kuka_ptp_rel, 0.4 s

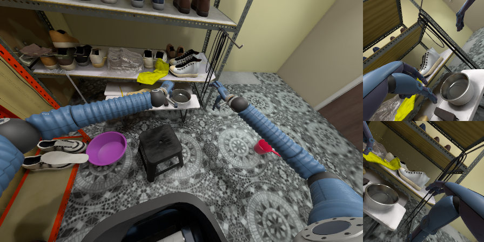R joints 21 58 -3 115 21 -36 49, 769 -513 205, 53 9 -84, 84 -11 53, 116, tips 15 -42 129, 23 126 133, 6 126 133, -10 126 128. L joints 91 15 -88 93 0 -45 76, 858 -243 210, 48 -33 -82, -67 47 -58, 20, tips 16 -16 145, 15 -67 142, 6 -34 78, -9 -31 70. Torso joints 63. Camera 252 -35 753, 53 -30 -79, -31 -94 14

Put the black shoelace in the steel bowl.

END
